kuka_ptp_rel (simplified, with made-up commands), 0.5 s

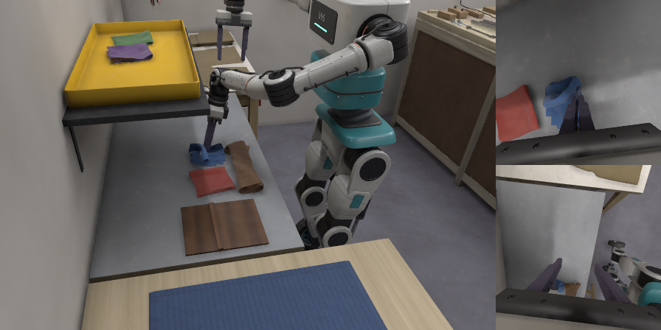R joints 97 72 -84 124 -82 91 -36, 383 -277 257, 10 10 -99, -99 2 -10, 80. L joints 69 1 -94 69 56 -78 66, 525 -22 23, 26 7 -96, -12 -99 -10, 5. Torso joints 403. Base. Camera 657 1172 756, -19 -80 -56, -97 22 1

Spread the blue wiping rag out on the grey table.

L: PTP_REL {A1 -0.74, A2 1.74, A3 1.22, A4 1.19, A5 0.46, A6 2.13, A7 -0.52}
L: GRIP(22.1)
